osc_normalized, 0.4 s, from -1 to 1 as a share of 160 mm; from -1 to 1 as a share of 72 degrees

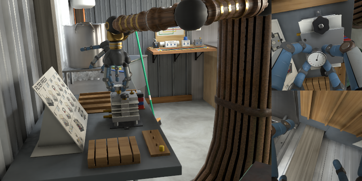R 580 -506 198, 57 -29 -77, 67 71 22, 150, tips 0 -85 179, 146 0 157, 0 85 179, -146 0 157. L 634 -87 165, 0 0 -100, -96 -28 0, 43, tips 0 30 178, 31 0 178, -1 -32 178, -32 1 178. Base. Camera 1141 1104 484, -43 -86 -25, -89 46 -4

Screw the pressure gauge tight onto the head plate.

[0.000, 0.000, 0.000, 0.000, 0.000, 0.000, -0.53, 0.000, 0.000, 0.000, 0.000, 0.000, 0.000, 0.000, 0.000, 0.000, 0.000, 0.000, 0.000, -0.001, 0.002, -0.002, 0.005, -0.004, -0.565, 0.71, 0.000, 0.000, 0.000, 0.000, 0.000, 0.000, 0.000, 0.000, 0.000, 0.000, 0.000, 0.000, 0.000, 0.000, 0.000]
